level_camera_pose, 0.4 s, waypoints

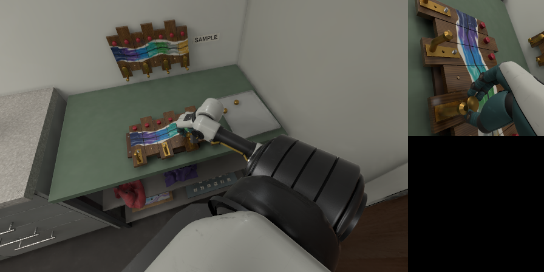R -69 619 457, 5 99 13, -92 0 39, 20, tips 16 26 124, 24 61 125, 6 62 125, -10 42 56, -22 42 51. Base. Head -48 54. Camera 685, 0 81 59, 100 0 0
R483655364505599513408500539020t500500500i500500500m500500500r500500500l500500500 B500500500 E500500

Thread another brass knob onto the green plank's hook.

R483656364505599513408500539006t501512497i499493498m500496498l501499500
